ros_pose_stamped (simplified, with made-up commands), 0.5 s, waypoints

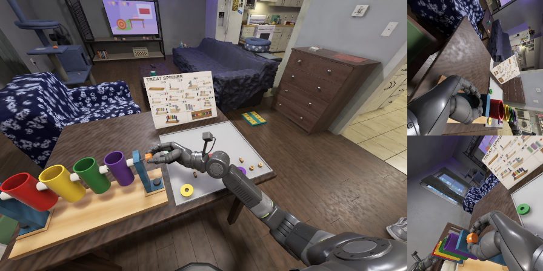R 468 6 201, 0 100 -1, 99 0 -17, 18, tips 15 30 124, 24 62 125, 6 64 125, -10 43 56, -22 42 51. L 462 403 200, 1 -100 0, -82 -1 57, 17, tips 15 -31 124, 24 -63 125, 6 -63 125, -10 -40 62, -21 -39 56. Base. Head -21 37. Camera 120 -29 580, 69 -29 -67, -36 -93 4
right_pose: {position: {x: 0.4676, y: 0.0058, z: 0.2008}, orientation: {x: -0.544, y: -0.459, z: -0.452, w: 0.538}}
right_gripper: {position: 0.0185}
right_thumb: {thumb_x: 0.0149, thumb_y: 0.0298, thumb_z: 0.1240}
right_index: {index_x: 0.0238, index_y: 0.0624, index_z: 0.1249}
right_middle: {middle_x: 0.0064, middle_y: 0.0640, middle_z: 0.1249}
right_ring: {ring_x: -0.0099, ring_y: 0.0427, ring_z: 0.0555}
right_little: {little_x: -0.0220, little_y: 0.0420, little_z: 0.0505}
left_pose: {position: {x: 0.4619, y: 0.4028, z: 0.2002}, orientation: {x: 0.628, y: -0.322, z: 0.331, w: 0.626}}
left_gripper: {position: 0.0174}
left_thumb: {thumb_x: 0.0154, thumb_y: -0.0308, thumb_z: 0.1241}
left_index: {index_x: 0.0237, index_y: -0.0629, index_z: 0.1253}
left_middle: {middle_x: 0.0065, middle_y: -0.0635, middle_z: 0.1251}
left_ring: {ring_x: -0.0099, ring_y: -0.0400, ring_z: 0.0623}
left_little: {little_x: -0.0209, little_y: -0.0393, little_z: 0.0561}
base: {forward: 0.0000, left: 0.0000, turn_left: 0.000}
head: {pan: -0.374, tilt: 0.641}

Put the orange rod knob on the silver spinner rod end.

right_pose: {position: {x: 0.4668, y: 0.0147, z: 0.2008}, orientation: {x: -0.544, y: -0.459, z: -0.452, w: 0.538}}
right_gripper: {position: 0.0038}
right_thumb: {thumb_x: 0.0181, thumb_y: 0.0507, thumb_z: 0.1170}
right_index: {index_x: 0.0218, index_y: 0.0515, index_z: 0.1209}
right_middle: {middle_x: 0.0062, middle_y: 0.0540, middle_z: 0.1209}
right_ring: {ring_x: -0.0101, ring_y: 0.0425, ring_z: 0.0557}
right_little: {little_x: -0.0216, little_y: 0.0420, little_z: 0.0505}
left_pose: {position: {x: 0.4622, y: 0.4020, z: 0.2010}, orientation: {x: 0.628, y: -0.324, z: 0.331, w: 0.625}}
left_gripper: {position: 0.0014}
left_thumb: {thumb_x: 0.0173, thumb_y: -0.0494, thumb_z: 0.1179}
left_index: {index_x: 0.0227, index_y: -0.0547, index_z: 0.1230}
left_middle: {middle_x: 0.0055, middle_y: -0.0554, middle_z: 0.1221}
left_ring: {ring_x: -0.0098, ring_y: -0.0411, ring_z: 0.0582}
left_little: {little_x: -0.0212, little_y: -0.0409, little_z: 0.0521}
